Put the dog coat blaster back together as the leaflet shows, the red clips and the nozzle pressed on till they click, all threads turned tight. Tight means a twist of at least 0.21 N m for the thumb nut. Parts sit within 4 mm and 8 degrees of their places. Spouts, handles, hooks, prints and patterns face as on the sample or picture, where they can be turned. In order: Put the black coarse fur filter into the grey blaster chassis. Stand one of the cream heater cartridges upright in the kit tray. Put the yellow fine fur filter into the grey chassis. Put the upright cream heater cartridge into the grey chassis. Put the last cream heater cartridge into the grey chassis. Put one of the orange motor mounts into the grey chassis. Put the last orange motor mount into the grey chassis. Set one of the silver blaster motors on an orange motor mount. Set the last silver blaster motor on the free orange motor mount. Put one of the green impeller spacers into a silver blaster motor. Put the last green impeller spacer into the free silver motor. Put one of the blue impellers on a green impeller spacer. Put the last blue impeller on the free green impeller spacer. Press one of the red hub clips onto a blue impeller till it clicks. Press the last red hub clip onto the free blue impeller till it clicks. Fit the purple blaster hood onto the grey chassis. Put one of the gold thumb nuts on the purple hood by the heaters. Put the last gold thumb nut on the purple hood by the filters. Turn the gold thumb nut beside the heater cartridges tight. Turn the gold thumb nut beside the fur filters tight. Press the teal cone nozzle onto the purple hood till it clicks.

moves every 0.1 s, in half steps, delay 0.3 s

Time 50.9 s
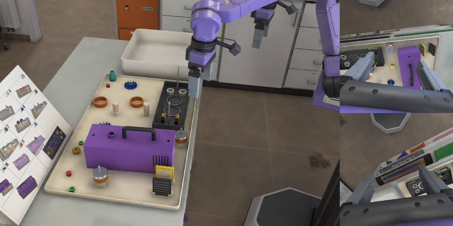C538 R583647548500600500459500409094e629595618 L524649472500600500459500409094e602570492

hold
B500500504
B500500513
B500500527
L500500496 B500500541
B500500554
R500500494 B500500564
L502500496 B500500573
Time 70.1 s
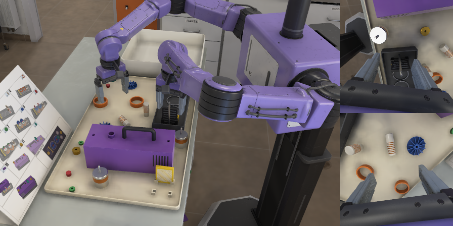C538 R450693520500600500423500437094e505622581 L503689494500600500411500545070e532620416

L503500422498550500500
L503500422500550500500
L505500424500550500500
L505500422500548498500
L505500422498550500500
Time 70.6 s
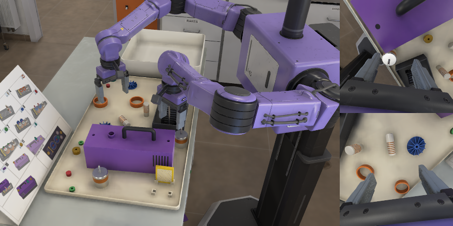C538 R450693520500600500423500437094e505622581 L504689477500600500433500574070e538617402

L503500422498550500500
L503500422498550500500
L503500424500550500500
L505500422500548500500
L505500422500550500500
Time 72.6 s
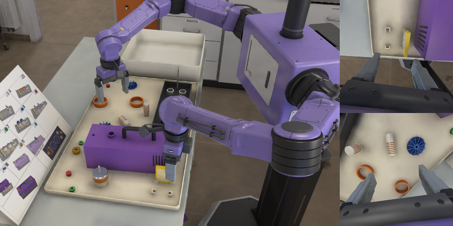C538 R450693520500600500423500437094e505622581 L507696433500600500525500597070e563617375

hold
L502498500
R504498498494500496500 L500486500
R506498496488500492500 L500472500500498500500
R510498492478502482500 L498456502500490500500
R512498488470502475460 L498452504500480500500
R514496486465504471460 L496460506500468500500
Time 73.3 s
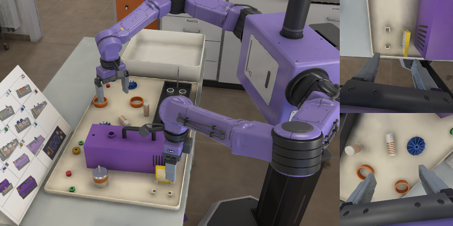C538 R450693520501600498423500436094e505623582 L507695433500600500526500597070e564616375

R516496484463502471460 L494476506500460500500
R516496484461504471474 L492492506500454498500
R516496484461502469500 L492498506500452498500
R516496484461504469500 L492500506500452500500
R516496484461502469500 L494500506500452500500
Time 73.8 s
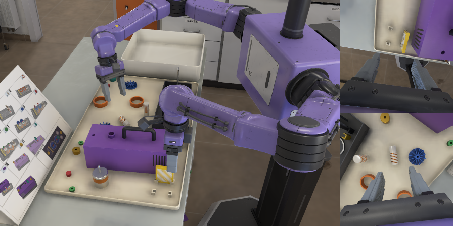C538 R453693517519595477422500438040e506628585 L506687434500600500507500600070e564614376

R516508484461504471500 L494500506500452500500
R516524486461502471500 L494500506500452500500
R516548486463502471500 L492500506500454500500
R514562488464502473500 L492500506500454500500
R510558490470502477500 L492500506500452500500
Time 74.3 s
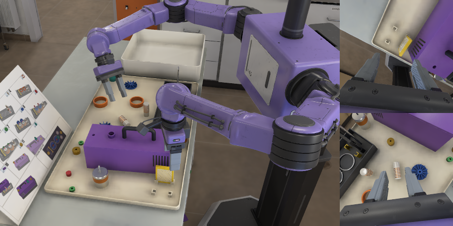C538 R457693514537579451420500440038e506636585 L505687435500600500472500596070e562615377

R506542492478502484500 L494500506500452500500
R504522496488502492500 L494500506500452500500
L494500506500454500500
L494500506500452500500
L494500508500452500500
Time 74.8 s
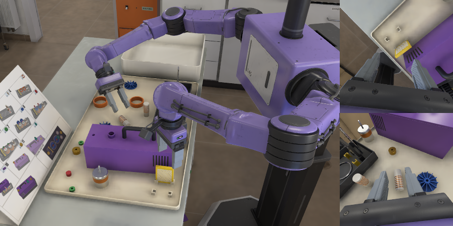C538 R459703511548558435420500441038e505647581 L503687436500600500441500580070e560615378

L494500506500452500500
L492500506500452500500
L492500506500452500500
L492500508500452500500
L494502508500454500500
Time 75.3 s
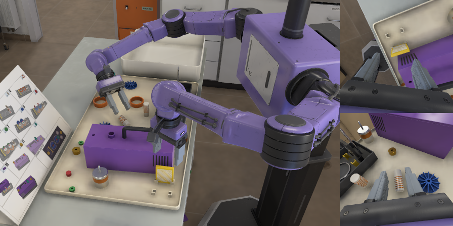C538 R459704511548558434419500441038e505647581 L501687438500600500416500555070e559616379

L494510506500456500500
L496528504500462500500
L496544502500472500500
L498546502500484500500
L498538500
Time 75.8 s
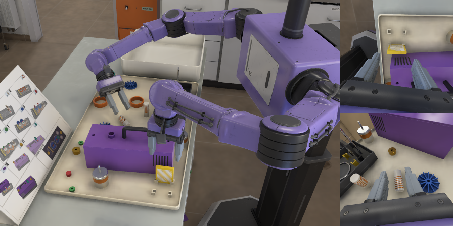C538 R459704511548558434419500441038e505647581 L500688439500600500403500524070e557617380

L500522502
hold
hold
hold
hold
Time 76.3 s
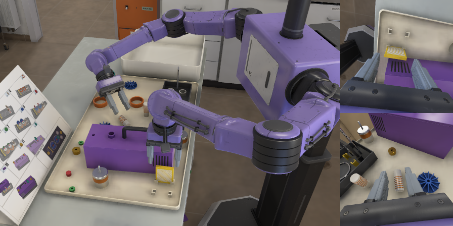C538 R459704511548558434419500441038e505647581 L499696439500600500401500514070e555621380

R502508500
R502520500
R502540500
R500554498
R502554498
R502544498
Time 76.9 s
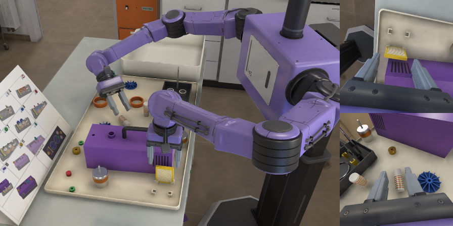C538 R459706511548558434419500441038e505648581 L499696439500600500401500514070e555621380

R500526500500500500500
hold
hold
hold
R500500500500500500462
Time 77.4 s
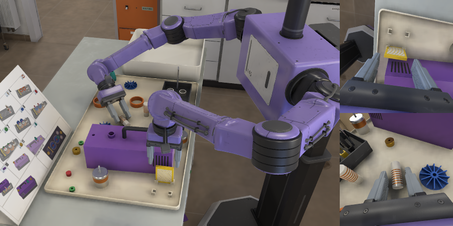C538 R459715511548557434419500441038e505652577 L499696439500600500401500514070e555621380

hold
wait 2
R502498500
R500486500
R500470500
R498446502506500504500
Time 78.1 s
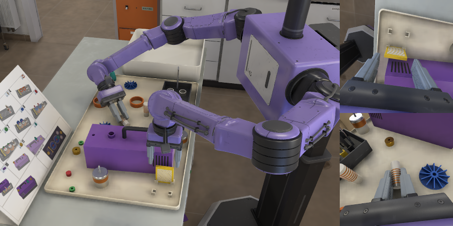C538 R459715511548557434419500441021e505652577 L499696439500600500401500514070e555621380

R500434504512500508500
R498442504524498516500
R496462506532498523500
R494486508538500527500
R494498510539500529500 L500500498
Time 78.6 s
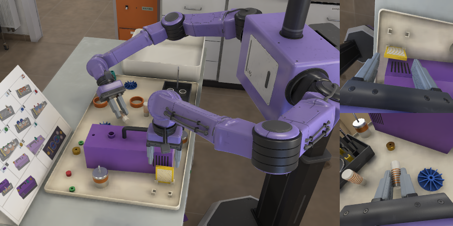C538 R459708511547560436419500441021e505648581 L499696439500600500401500514070e555621380

R494504510539500531500
R492504510539500531500
R492506510539500531500
R492504510541500529500
R492504510541500529500
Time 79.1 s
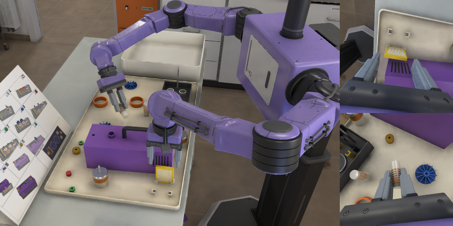C538 R458704513532584456420500440021e506637586 L499696439500600500401500514070e555621380

R492502512541500529500
R492502512539500531500
R492500512539500531500e492472478
R492500512539500531500e492476476
R492498510541500529500
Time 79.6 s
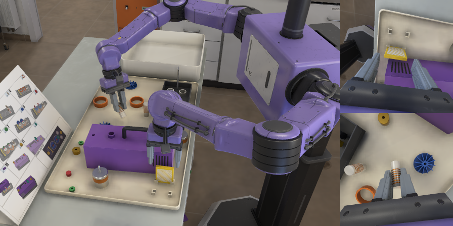C538 R456705515512598484420500441021e505629583 L499696439500600500401500514070e555621380

R492498512541500529500
R492496510541500529500
R494496510539500529500
R492496510539500529500
R492496510539500529500
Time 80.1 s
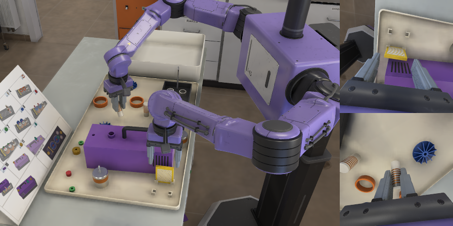C538 R454705518491599513420500441021e503623576 L499696439500600500401500514070e555621380

R492498510539500529500
R494504508532500523500
R496514506522498516500
R498520504512500508500
R500524502
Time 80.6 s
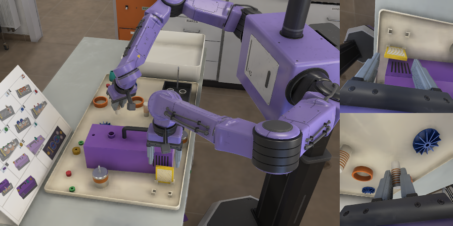C538 R452705520471587540419500441021e501618564 L499696439500600500401500514070e555621380

R502524500
R502522500
R502516500
hold
R500502500
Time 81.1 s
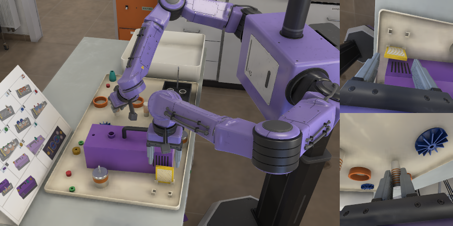C538 R452709521466582546419500441021e501621561 L499696439500600500401500514070e555621380

hold
hold
R500500500500500500518 L500508500
L502518502
L502536502500498500500
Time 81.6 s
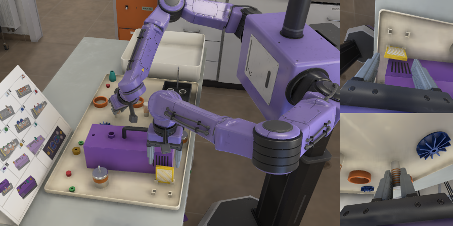C538 R452710521466582546419500441021e500621560 L499696439500600500401500514070e555621380

R500500500498500500500 L502546502
R500496500494500496500 L502548500
R500492500488500492500 L502538500
R498484502480500486500 L500522500
R500478502472500479500 L500510500500500500481
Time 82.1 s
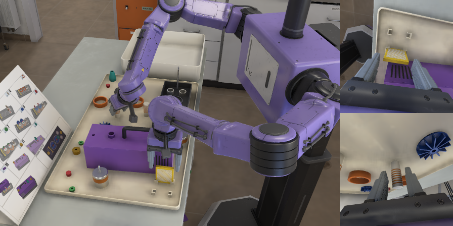C538 R452710521466582546419500441039e500621561 L500703440500600500401500513070e554624380

R498472504466500475500
R498470502462500473500
R498468502462500473500
R498468500462500473500
R498470500464500473500
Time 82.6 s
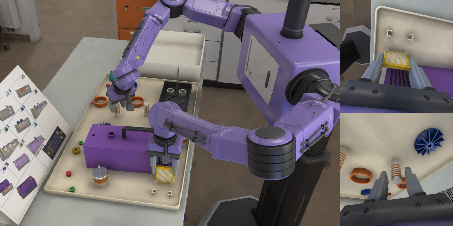C538 R452706521479594529420500441039e502621572 L500706439500600500401500513055e554625380

R498472502466500475500 L500498500
R500478502474500482500 L500486500
R500484500482500488497 L500468500
R500490500490504494500 L500436500
R500494500496512496500 L502410500
